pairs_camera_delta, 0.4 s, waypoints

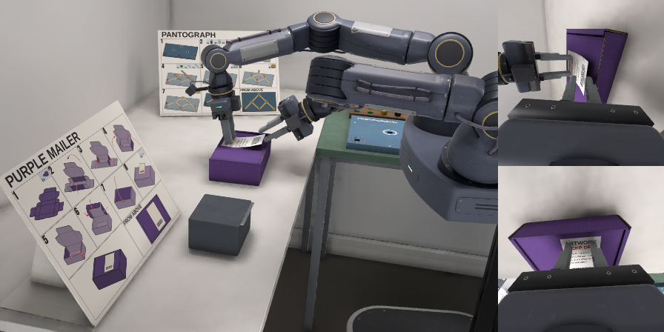R -53 -82 1594, 16 91 38, 17 -41 90, 36. L 47 -89 1572, -83 43 36, 53 81 27, 18. Base. Camera 677, 4 -91 -42

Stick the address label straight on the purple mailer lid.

R: position x=+2 y=-4 z=-2 rotation rx=+0.2 ry=-0.6 rz=+1.4 | L: position x=-7 y=+15 z=-73 rotation rx=-0.9 ry=+2.0 rz=-4.4 grip=+37 | base forward=+0 left=+0 turn_left=+0.0
